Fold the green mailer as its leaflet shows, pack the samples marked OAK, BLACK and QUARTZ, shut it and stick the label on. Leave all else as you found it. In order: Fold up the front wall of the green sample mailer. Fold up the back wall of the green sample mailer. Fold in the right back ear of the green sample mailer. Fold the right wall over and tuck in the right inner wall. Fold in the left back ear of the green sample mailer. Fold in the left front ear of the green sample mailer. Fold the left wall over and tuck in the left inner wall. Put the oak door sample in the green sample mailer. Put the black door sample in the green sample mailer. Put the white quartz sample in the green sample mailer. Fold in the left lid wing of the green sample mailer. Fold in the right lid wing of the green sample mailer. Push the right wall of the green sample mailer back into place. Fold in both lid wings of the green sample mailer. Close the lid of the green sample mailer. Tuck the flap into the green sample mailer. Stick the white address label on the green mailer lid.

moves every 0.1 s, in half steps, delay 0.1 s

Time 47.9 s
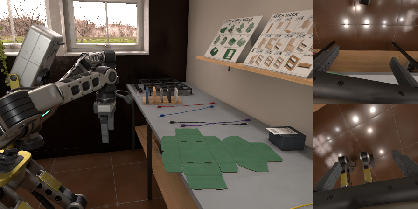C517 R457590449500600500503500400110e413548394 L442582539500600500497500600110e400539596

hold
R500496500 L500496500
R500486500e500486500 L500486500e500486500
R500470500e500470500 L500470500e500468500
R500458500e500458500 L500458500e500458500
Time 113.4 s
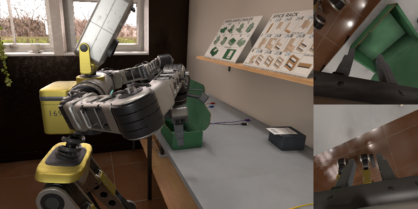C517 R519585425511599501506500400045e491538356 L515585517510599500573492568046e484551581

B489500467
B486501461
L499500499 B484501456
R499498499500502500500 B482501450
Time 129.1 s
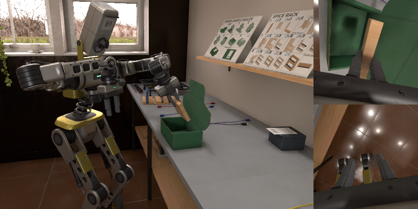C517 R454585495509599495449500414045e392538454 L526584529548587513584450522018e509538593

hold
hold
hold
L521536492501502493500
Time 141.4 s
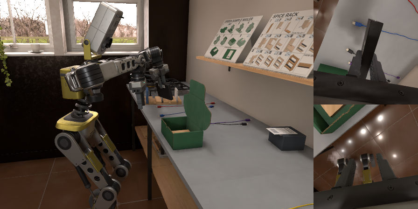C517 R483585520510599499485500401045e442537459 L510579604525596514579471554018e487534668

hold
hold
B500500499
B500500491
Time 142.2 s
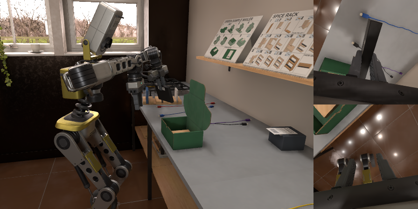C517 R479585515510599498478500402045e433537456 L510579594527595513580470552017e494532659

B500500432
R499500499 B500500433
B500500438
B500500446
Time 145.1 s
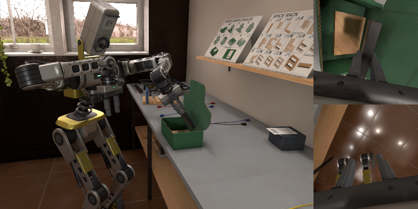C517 R454585494509599495448500415045e391537453 L533595528555582513580443519017e511539592

L504554501504500481500e495524482
L501544501504500484500e492516479
L503534500504500487510
L503514500501500493509
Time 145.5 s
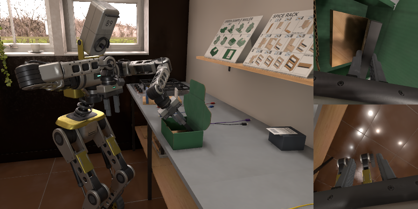C517 R454585494509599495448500415045e391537453 L534608528566573516571432517017e510544587

L501500501499500501531
L501496501497500509500
L500496500496500516532
L499500499494500524500
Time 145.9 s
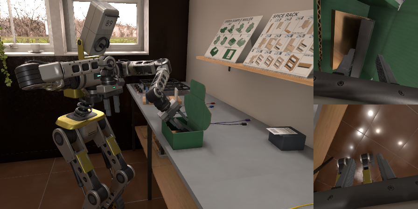C517 R454585494509599495448500415045e391537453 L534609528567573516571432517049e510545587

L496508499492500531512
L497518500493500534500
L497524500491500533508
L500528500492500529500
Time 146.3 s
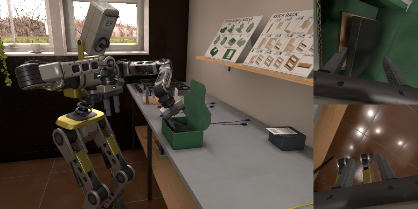C517 R454585494509599495448500415045e391537453 L534611528549586512584450520076e512547592

L501534501494500524500
L500536500496500519500
L500532500498500514500
L496518499497500509500
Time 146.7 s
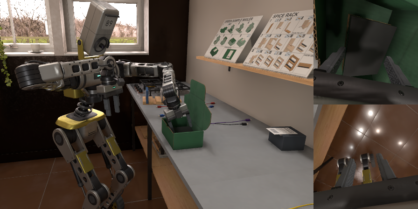C517 R454585494509599495448500415045e391537453 L534618528532594508592467522084e514552595

L494504500
hold
L499500499
hold
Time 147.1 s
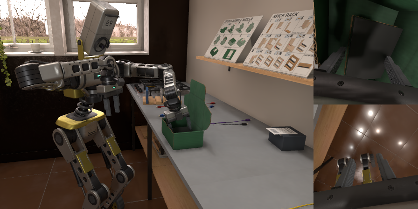C517 R454585494509599495448500415045e391537453 L533620528528596506593471522084e514554595

hold
L496466499499500507492
L490430502498500514475e503466514
L482412519496500519500e508456532
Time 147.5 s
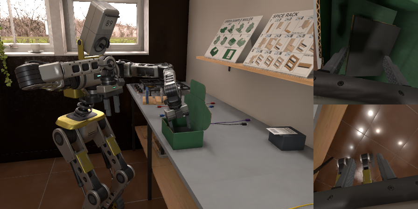C517 R454585494509599495448500415045e391537453 L532615528525597506594474523063e514553596

L470416541495502520496e512458555
L463430575498500514500
L456446602500500506496
L457454613
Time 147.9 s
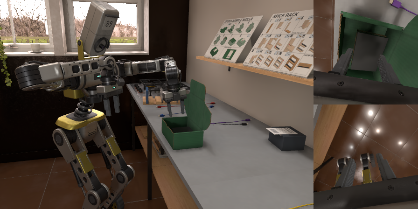C517 R454585494509599495448501415045e391538453 L525599540514599503596486523051e516544607

L455458617501500501496
L455458617
L460460616e479486610
L484470611501502501500
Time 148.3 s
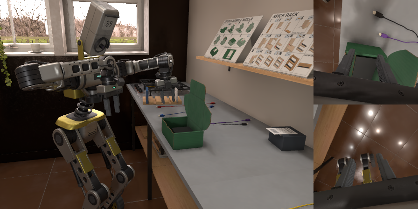C517 R454585494509599495448501415045e391538453 L516589565514599503596486522047e516541632

L515482607500506503497
L553498599500510506500
L581506592500512506500
L592512592502514504500
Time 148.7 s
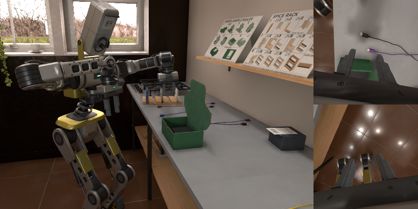C517 R454585494509599495448500415045e391537453 L522586587511599501598489517044e509543655

L593512591502514504500
L593512591502514504500
L593510591502516504500e480502525
L586510595502516504500
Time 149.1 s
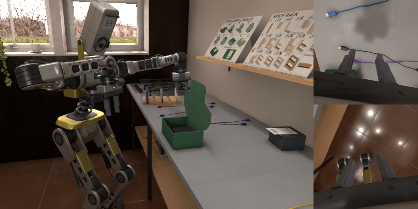C517 R454585494509599495448500415045e391537453 L542588607507600501600493506044e502548666

L577510602500514503500
L561512613500514503500
L550512619503514503500
L545510622503516503500
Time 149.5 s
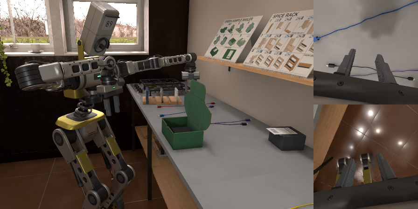C517 R454585494509599495448500415045e391538453 L557591630504600500600496495044e498549671

L543510623502516504500
L541512623502514504500
L537512615500514503500
L525506570
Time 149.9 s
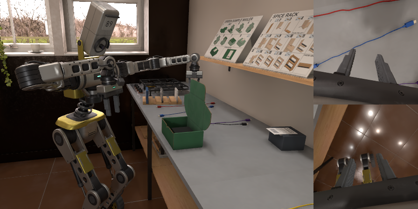C517 R454585494509599495448500415045e391538453 L566593657500600499599500484044e496551673

L511502524
hold
L501498499503500500500
hold
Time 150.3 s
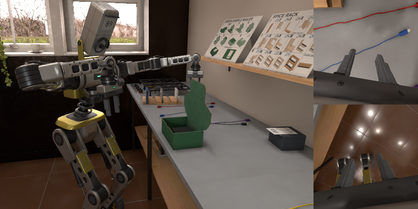C517 R454585494509599495448500415045e391538453 L568594663500600500598500482044e497550672

L500500497
hold
B500500501
B500500511
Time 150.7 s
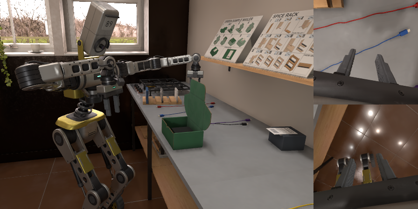C517 R454585494509599495448500415045e391538453 L568594663500600500598500482044e498550671

B500500527
R501500501 L499500504 B500500544
B500500556
R501500501 L500500503 B500500561
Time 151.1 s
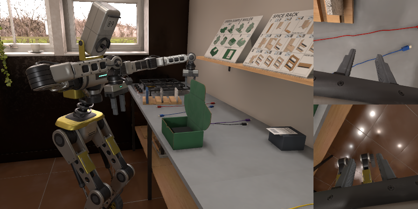C517 R462585499510599496456500410045e401538453 L559593679500600500600500491044e490550678

B500500557
B500500546
B500500530
R499500499 L500500497 B500500512
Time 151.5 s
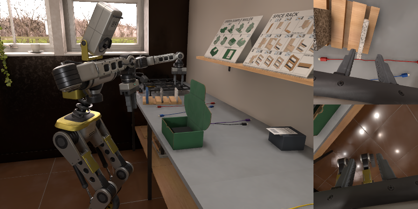C517 R474585510510599497471500404045e423538454 L542594703500600500600500507044e472550692

L503500494
hold
hold
hold
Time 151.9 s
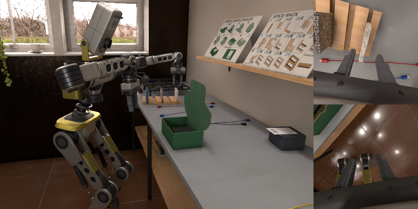C517 R474585510510599497472500404045e425538455 L541593703500600500600500508044e470550693

L496524513
L495548523
L496554519
L500548506
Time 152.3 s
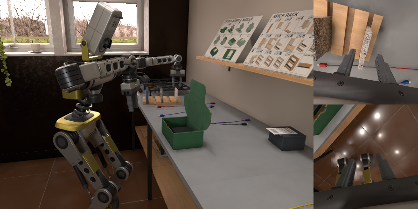C517 R474585510510599497472500404045e425538455 L540600706500600500600500508044e470552693

L500546500
L500542500
L500524500
L500508500
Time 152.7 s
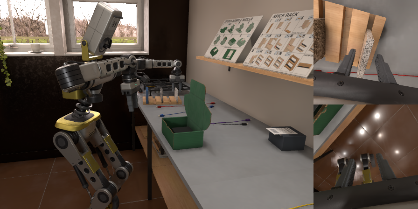C517 R474585510510599497472500404045e425538455 L540610706500600500600500508044e469554694

hold
L500498500500502500476
L500498500
hold
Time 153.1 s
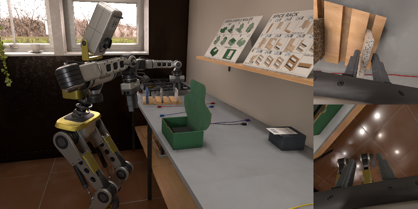C517 R474585510510599497472500404045e425538455 L540610706500600500600500507020e469554694

hold
L500500500500500500480
hold
hold
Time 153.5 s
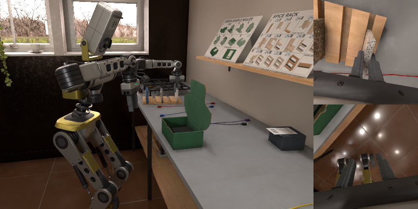C517 R474585510510599497472500404045e425538455 L540610706500600500600500507012e469554694

hold
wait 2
L501474496
L502446489
L503424462
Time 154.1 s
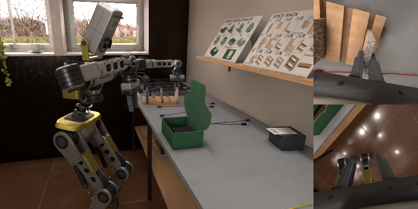C517 R475585510510599497472500404045e425538455 L540606706499600500600501507012e469554694

L505418433
L507420411
L508428395
L508434387e526480481
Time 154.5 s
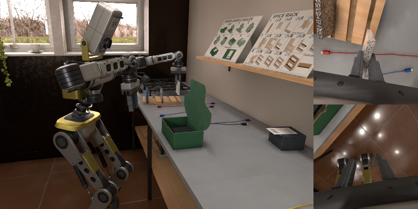C517 R474585510510599497472500404045e425538455 L542590690500600501600500507012e470551693

L508442384499500499500e529478478
L499456381498502496500e523482481
L489472380498504493500e515488487
L478488378497508489500e510498493
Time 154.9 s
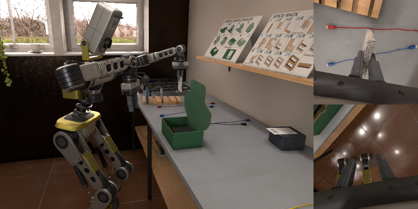C517 R474585510510599497472500404045e425538455 L542579664502600500600498506012e476547689

L469502375497510486500e508502494
L466508375497510486500e512498490
L468506374498512484500e519490482
L468506374497512483500
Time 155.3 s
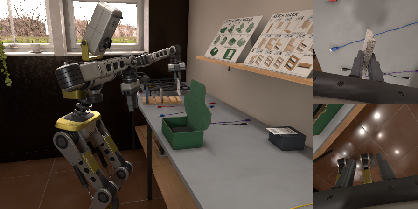C517 R474585510510599497472500404045e425538455 L536579637513599499599487499012e478546687

L468506374497512483500
L468506374495512485500
L468506374497510486500
L468506374498510484500e550480432
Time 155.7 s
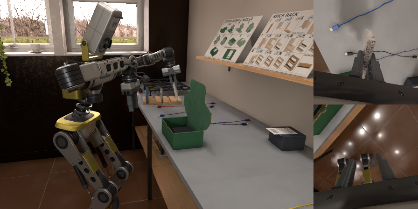C517 R474585510510599497472500404045e425538455 L528581610525597495596475491012e486544679

L466506372497512483500e550478418
L465504374497512483500e548484408
L466506375498510484500e545486397
L468504374498510484500e536480391
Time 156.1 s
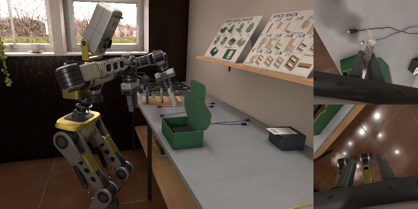C517 R474585510510599497472500404045e425538455 L521582582536593492591463483012e497540661

L468504374497512483500
L466504375497512483500
L467504384497510486500
L479502428498506490500
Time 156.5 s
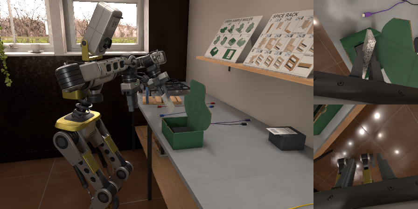C517 R474585510510599497472500404045e425538455 L514584554546588487585452477012e504537635

L495500476
hold
hold
hold
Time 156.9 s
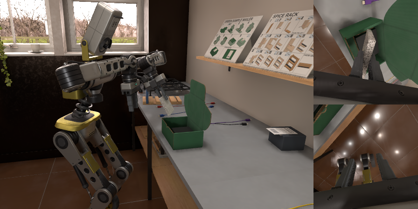C517 R475585510510599497472500404045e425538455 L512584548548587486583450476012e504537626

hold
B497500496
B488500485
B475501469
R494498500 L494494500 B463501454
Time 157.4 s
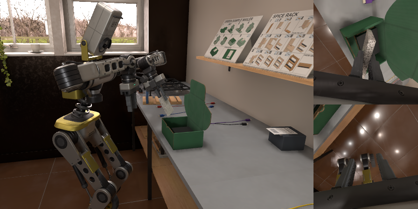C517 R472585510510599497470500405045e421538455 L510585547547587485583450474012e503537625

R494498500 L494494500 B454502443
L497496497 B448503435
L499498499499502499500 B445504431
B446504433
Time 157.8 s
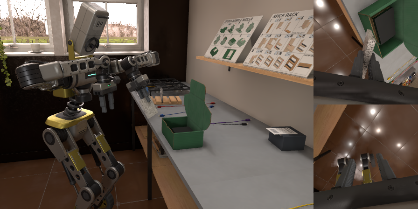C517 R441585506509599496455500411045e382538461 L485584536544587477577450461012e491537614

R500500500 B451503438
L501498501 B458502447
B468501460
B481501475
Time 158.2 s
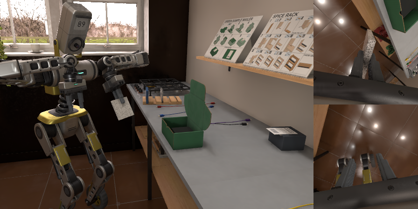C517 R406585509509599494439501421045e340538475 L455584530540586469568450446012e476537606

L504500501 B494500490
R506502500 B505500494
L503500500 B515500488
B524500477
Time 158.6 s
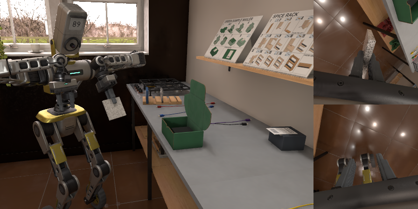C517 R398585510508599493435500424045e330538479 L448584529538586466565449443012e473537603

R500500497 L500500497 B532499468
B539498460
R499500499 B546498452
L499498499 B553497445
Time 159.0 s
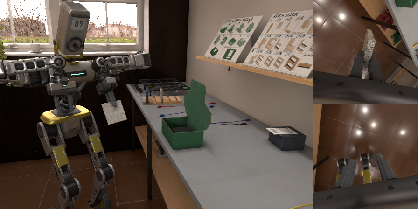C517 R399585498508599493428500430045e329538474 L451584512535586463560450438012e482537584

B558497440
B562496436
B566496433
B568496430
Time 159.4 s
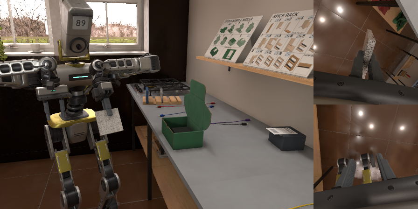C517 R397585475506599491417500444045e324538464 L451584480527586458547450428012e495537545

B569495429
B568495430
L497498500 B567496432
B564496434
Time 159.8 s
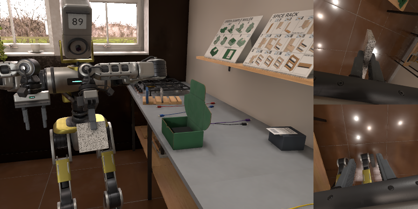C517 R390585448504599490407500463045e316538453 L443584441518586453531450419012e500537496

B560496438
B555497443
B550498450
L501498501 B543498457
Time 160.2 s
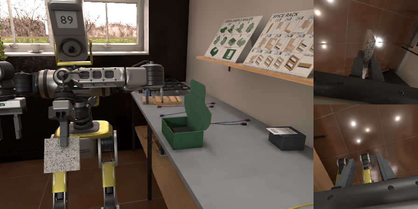C517 R378585426502599490402501482045e307538445 L429584410508586450515450415012e495537452

L501498501 B535499464
B526499472
B518500482
B509500491
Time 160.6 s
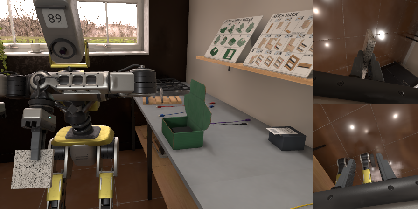C517 R370585414501599490400501493045e301538441 L419584392503586450505450414012e489537427

R503498500 L503496503500498500500 B502500499
R501498501 L503496503 B499500506
B499500513
B500500519
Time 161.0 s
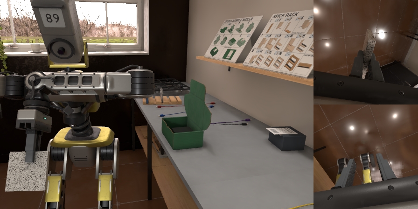C517 R369585413501599490400500494045e300538440 L418584390503587450505450414012e488537424

B501500525
B501500531
R503500500 B500500537
B500500542
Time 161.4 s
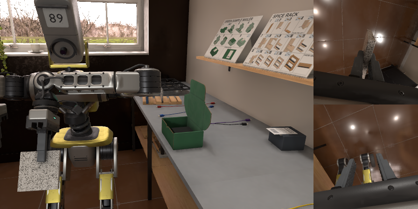C517 R376585410502599490401500487045e305538432 L426584391506587450511450414012e494537430

L501498501 B500500548
B500500553
B500500558
R500500500 B500500562
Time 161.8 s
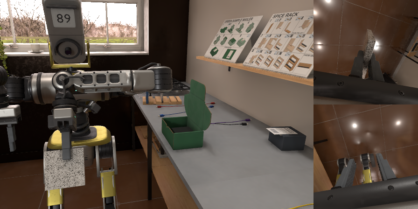C517 R390585406503599490404500473045e317538418 L442584394514587452524450417012e504537443

B500500566
B500500569
B500500573
L501498501 B500500576
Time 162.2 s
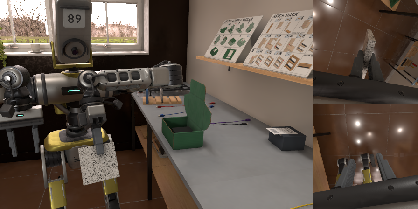C517 R410585403505599491411500454045e336538400 L463584403523587456540450423012e514537462

B500500579
B500500581
B500500582
B500500583
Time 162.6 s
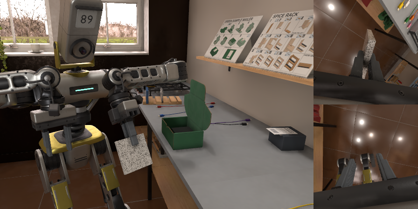C517 R434585406507599492425500434045e362538386 L486584418533587462557450435012e521537488

B500500584
B500500584
B500500584
B500500583
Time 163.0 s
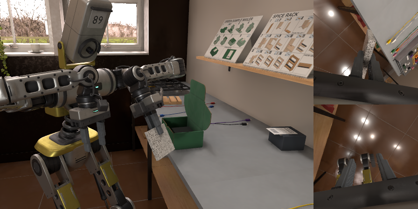C517 R457585415509599495444500417045e394538377 L505584440541587472572450451012e521537517

B500500582
B500500581
B500500579
B500500576
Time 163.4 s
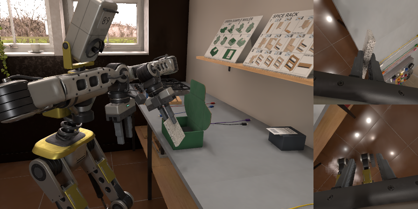C517 R478585429510599497467500406045e426538377 L517584466547587483582450471012e514537544

B500500572
B500500569
L499498499 B500500566
B500500562
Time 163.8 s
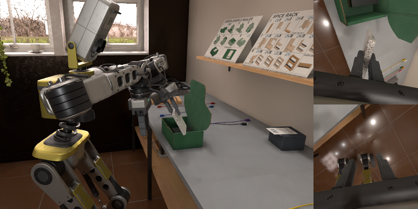C517 R492585446510599499488500401045e453538383 L523584490550587494586450490012e502537566

B500500557
B500500552
B500500547
B500500541
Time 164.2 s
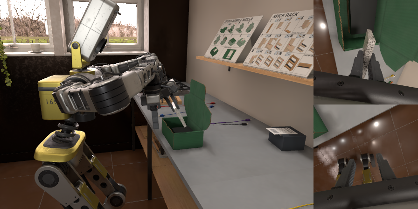C517 R501585462510599501506500400045e474538393 L523584510550587503586450505012e489537581

B500500536
B500500530
L500498497 B500500524
R499500499 B500500518
